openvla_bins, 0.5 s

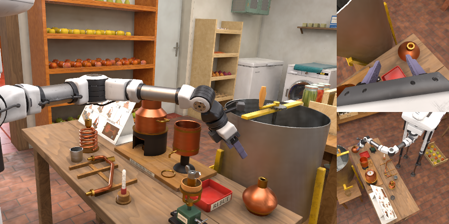R 225 124 956, 55 73 41, 31 29 -91, 70. Base. Camera 567, 6 -96 -28

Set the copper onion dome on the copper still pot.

167 172 103 127 146 133 162 128 128 128
